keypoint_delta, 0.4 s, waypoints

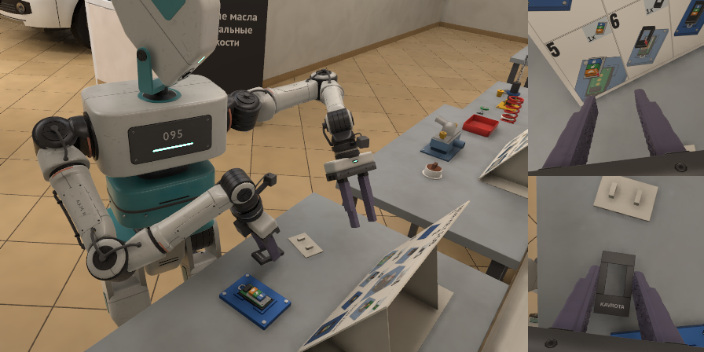R 61 737 850, 33 91 27, 62 1 -78, 41. L 298 655 890, 30 82 -49, -86 0 -51, 47. Base. Camera 788, 3 52 85, 100 -7 0

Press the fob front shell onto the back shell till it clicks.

R485479486529506460478506456 L500500500 B500500500
